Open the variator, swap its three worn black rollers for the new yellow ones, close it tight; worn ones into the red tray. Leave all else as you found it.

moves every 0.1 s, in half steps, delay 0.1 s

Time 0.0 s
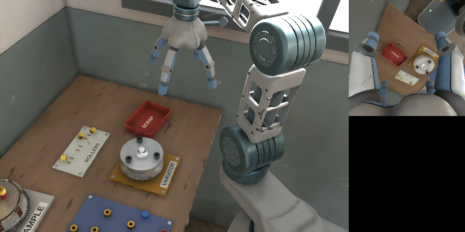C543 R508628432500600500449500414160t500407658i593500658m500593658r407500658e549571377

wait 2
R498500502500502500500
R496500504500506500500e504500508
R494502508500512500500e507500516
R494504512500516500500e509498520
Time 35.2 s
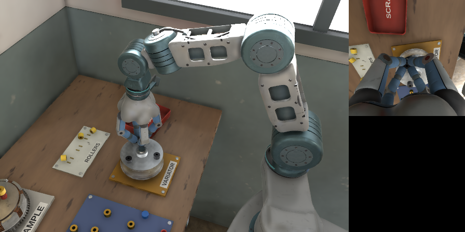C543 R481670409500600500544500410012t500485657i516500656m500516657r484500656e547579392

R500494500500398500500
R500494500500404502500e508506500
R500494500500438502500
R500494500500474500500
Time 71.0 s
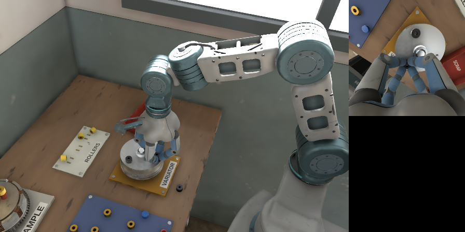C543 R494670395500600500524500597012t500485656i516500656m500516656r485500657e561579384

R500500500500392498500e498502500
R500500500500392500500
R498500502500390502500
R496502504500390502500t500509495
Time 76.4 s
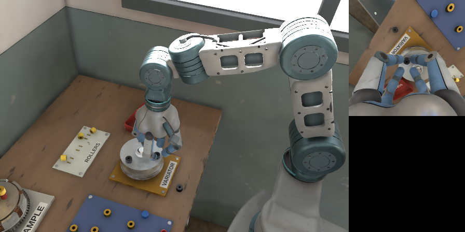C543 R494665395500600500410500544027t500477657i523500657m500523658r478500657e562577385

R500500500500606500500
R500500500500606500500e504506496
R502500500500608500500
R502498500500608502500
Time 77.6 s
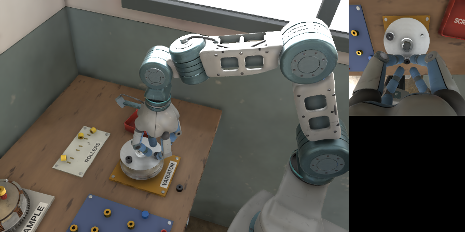C543 R494665395500600500593500538027t500477657i523500657m500523658r478500657e562578384

hold
R500500500
hold
Rt500501500i499500500m500499500
R500502500t500503499i495500498m500494498r505500498
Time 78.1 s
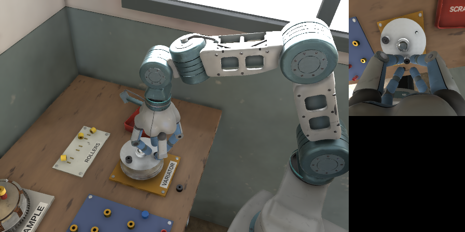C543 R494665395500600500596500527027t500477657i523500657m500523658r478500657e562578384

Rt500503500i496500500m500496500r503500500
R500504500t500502499i496500498m500495498r505500498
Rt500501501i499500501m500500501r500500501
R500504500t500502500i497500499m500497499r503500499
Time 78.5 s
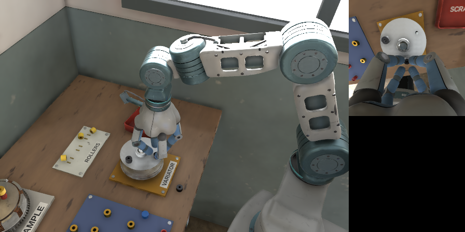C543 R494665395500600500596500527019t500480657i519500656m500519657r482500656e562578384

Rt500499501i502500501m500501501r498500501
R500504500t500500501i501500501r499500501
Rt500499500
R500502500
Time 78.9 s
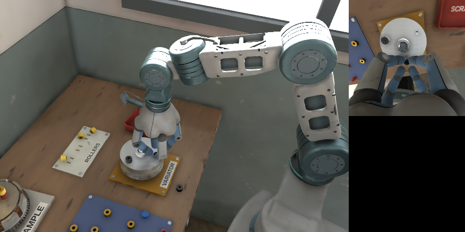C543 R494666395500600500596500527020t500480658i520500657m500519657r481500657e562579384

R500502500
R500504500
hold
R500502500
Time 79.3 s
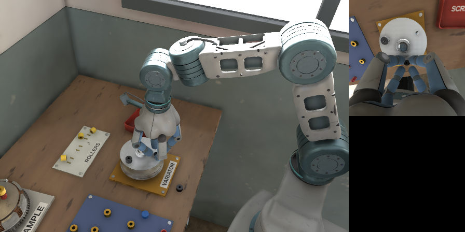C543 R494667395500600500596500527020t500480657i520500658m500519657r480500658e562579384

R500502500
R500504500
R500504500
R500506500
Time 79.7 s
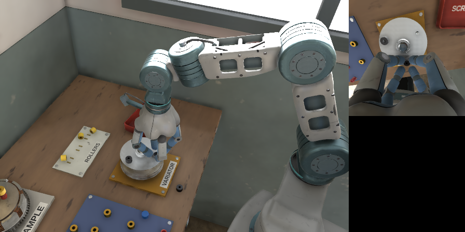C543 R494667395500600500596500527020t500480657i520500658m500519657r480500658e561579384

R500508500
R500512500
R500514500e498508496
R500512500
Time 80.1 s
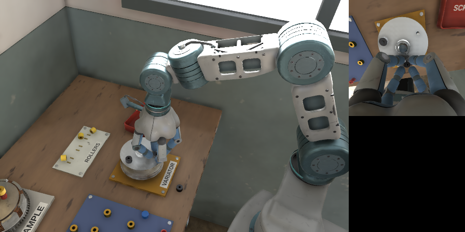C543 R494670395500600500596500527020t500480657i520500658m500519657r480500658e561580384

hold
hold
Rt500504500i495500500m500495500r505500500
R500502500500498500500
R500502500500496500500t500505500m500496500
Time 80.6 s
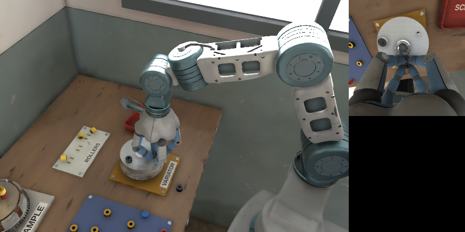C543 R494670395500600500596500527019t500481657i519500658m500519658r481500658e561580383

R500502500500488500500t500502498i495500497m500495497r505500497
R500502500500452500500t500507495i486500492m500486492r514500492
R500502500500414500500t500512493i479500487m500479487r521500487
R500500500500394500500t500513493i479500487m500479487r521500487
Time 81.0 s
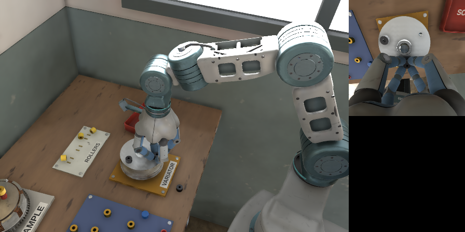C543 R494670395500600500587500549013t500484656i516500657m500516657r484500657e561579384

R500500500500390500500i479500487r521500487
R500500500500388500500
R500498500500388500500e502500500
R500498500500388500500
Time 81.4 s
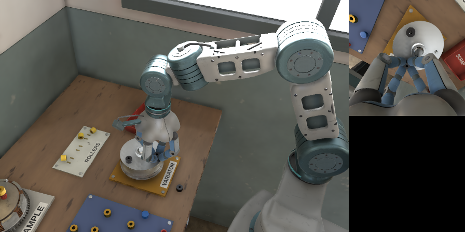C543 R494670395500600500536500593012t500484656i516500657m500515657r485500657e560578384

R500498498500388500500
R500498500500388500500
R500498500500388500500
R500498498500390500500
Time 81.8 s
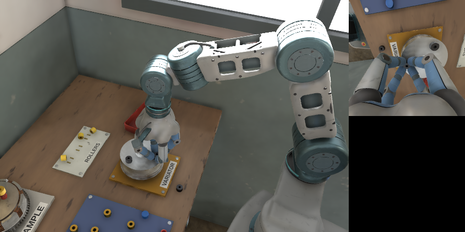C543 R494670395500600500458500591012t500484656i516500657m500515657r485500657e560578385

R500498498500390500500e500502498
R500498500500388500500
R500498500500388500500
R500498500500388498500
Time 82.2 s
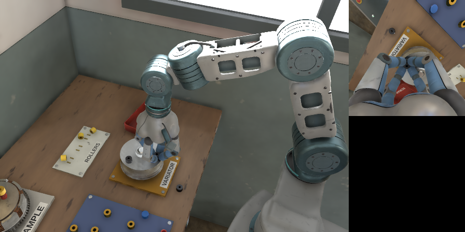C543 R494670395499600500406500533012t500484656i516500657m500515657r485500657e560578385

R500498498502388500500
R500498498502388500500
R500498500500388500500
R500498500500390500500e500504500
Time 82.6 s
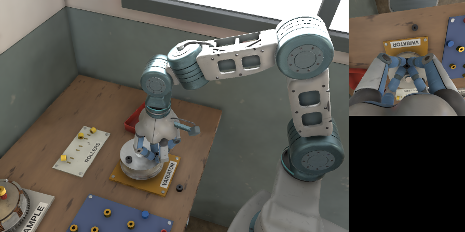C543 R494670395500600500416500446012t500484656i515500657m500515657r485500657e560576385

R500498500500390500500
R500498500500388500500
R500498500500388500500
R500498500502388500500
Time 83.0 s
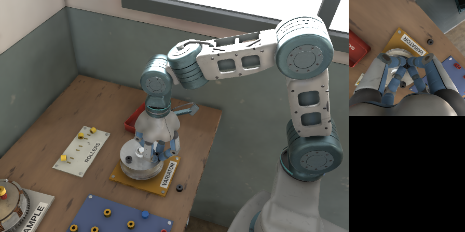C543 R494670395500600500470500404012t500484656i516500657m500515657r485500657e560577385

R500498500502388500500
R500498500500388500500
R500498500500390500500
R500498500500390500500
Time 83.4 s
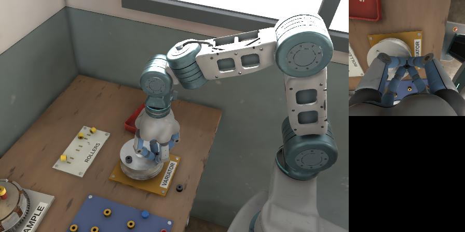C543 R494670395500600500548500412012t500484656i516500657m500515657r485500657e559576386

R500498500500396500500e502504498
R500498500500432500500
hold
R500498500500496500500
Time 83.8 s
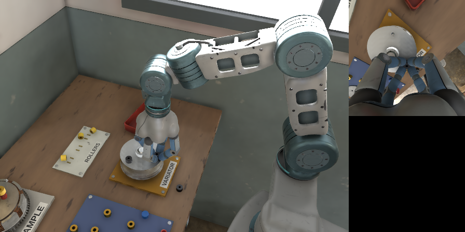C543 R494670395500600500592500462012t500484656i516500657m500515657r485500657e560576386

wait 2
Rt500506497i489500494m500489494r511500494
R500496500500502500500t500499500i501500500m500499500r501500500
R500496500500504500500t500498500i502500500m500502500r498500500
R500494500500512500500t500498500i502500500m500502500r498500500
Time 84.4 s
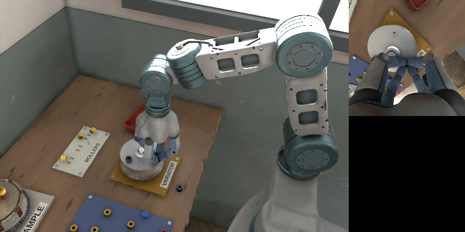C543 R494670395500600500593500463014t500484656i516500657m500516657r484500657e560576386

R500494500500550500500
R500494500500590500500
R500498500500610500500t500501500
R500498500500614500500t500499500i501500500m500502500r498500500
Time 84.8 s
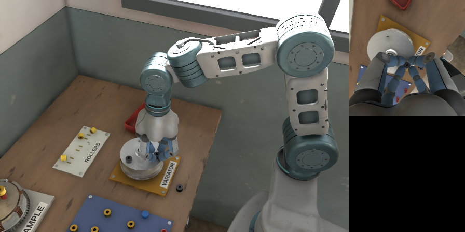C543 R494669395500600500575500434017t500482656i518500657m500518657r482500657e560576386

R500500500500616500500t500498501i502500500
R500500500500616500500m500503500r497500500
R500500500500616500500t500498501i502500500e502508496
R500498500500616500500
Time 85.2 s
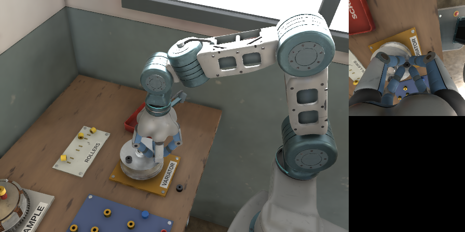C543 R494669395500600500503500400021t500480657i520500657m500520657r480500657e560576386

R502500498500616500500i501500501
R500500500500614500500m500500501
R500500500498614500500
R500500500498616500500
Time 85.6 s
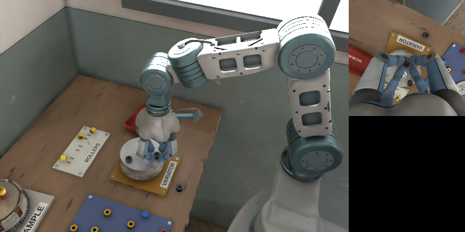C543 R494669395500600501428500430023t500479657i521500658m500521657r479500657e561577385

R500500500500616500500
R500500500500616500500e502508496
R500500500500616500500
R500500500500616500500
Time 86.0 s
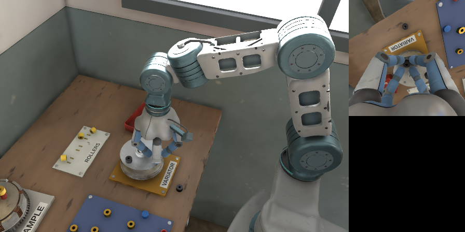C543 R494669395500600500401500517022t500479657i521500658m500521658r479500657e561578385

R498500500500616500500
R500500500500616500500
R500500500500616502500
R500500500500614502500e504506496
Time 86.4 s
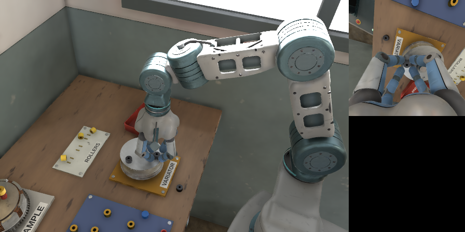C543 R494669395501600500438500578022t500479657i521500658m500521658r479500657e560578385

R500502500500614502500
R502504500498616500500
R500504500498616500500
R500504502500608500500
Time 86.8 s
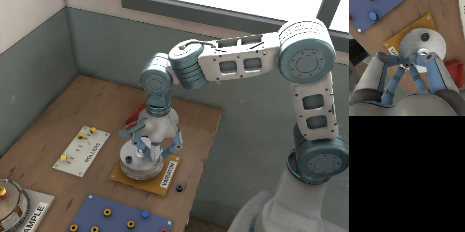C543 R494669395500600500516500599022t500479657i521500658m500521658r479500657e561578384

R500504500500570500500i502500500
hold
R500500500500504500500
hold
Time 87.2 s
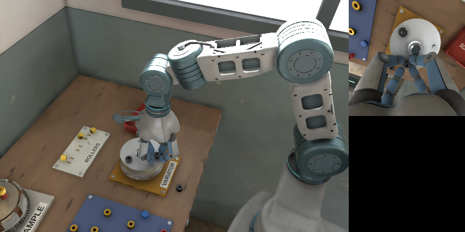C543 R494670395500600500563500578022t500479657i521500657m500521658r479500657e561579384

hold
Rt500504500i495500500m500494499r504500500
R500500500500498500500
R500500500500496500500t500504500
R500502500500488500500t500504500i496500500m500501500r504500500
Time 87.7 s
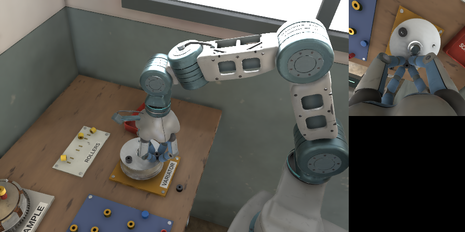C543 R494670395500600500562500579016t500482657i518500658m500517658r482500657e561579384

R500502500500450500500t500503499i495500498m500495498r504500499e500506496
R500500500500410500500t500508496i487500493m500486493r512500494
R500500500500390500500t500513492i479500487m500477487r520500488
R500502500500384500500t500514491i478500486m500477486r521500487
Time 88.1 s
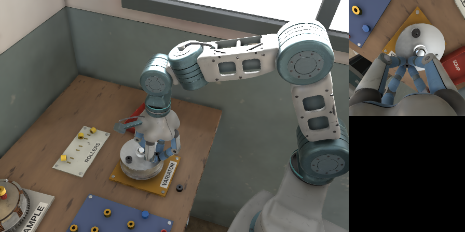C543 R494670395500600500523500597013t500484657i516500657m500516657r484500657e561579384

R500500500500384500500t500513492i479500487r520500488
R500498500500384500500m500478487
R500498500500384500500
R500498500500384500500
